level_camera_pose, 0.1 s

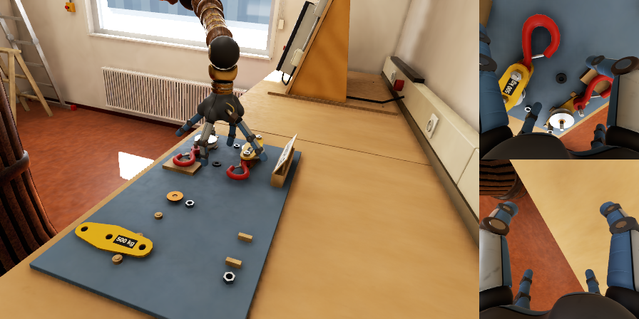R -423 164 -4, 1 100 -1, 2 -1 -100, 195, tips 0 -110 179, 109 0 179, 0 109 179, -109 0 179. L -31 393 799, 0 100 1, -43 1 -90, 133, tips 0 80 179, 146 0 158, 0 -72 179, -146 0 158. Base. Camera 1416, 4 47 88, 100 -8 0
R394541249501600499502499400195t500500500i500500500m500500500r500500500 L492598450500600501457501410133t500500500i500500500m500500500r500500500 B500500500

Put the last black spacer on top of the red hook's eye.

L491599449500600501466501406116t500492500m500512500r501500500
